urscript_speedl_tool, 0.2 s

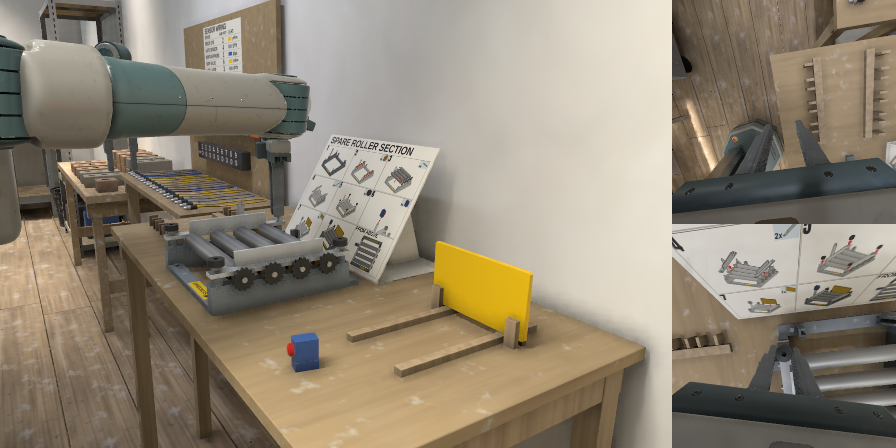R -138 270 1230, 1 100 0, 29 0 -96, 28. L -534 181 1324, 0 100 0, 85 0 52, 43. Base. Camera 375, 0 24 97, 100 -1 0

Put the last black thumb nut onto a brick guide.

speedl(in_tool([-0.002, 0.001, 0.011, 0.00, 0.00, 0.00]), a=5) # right
rq_move(223) # right
speedl(in_tool([0.000, 0.000, 0.000, 0.00, 0.00, 0.00]), a=5) # left
rq_move(168) # left
set_base([0.000, 0.000, 0.00])
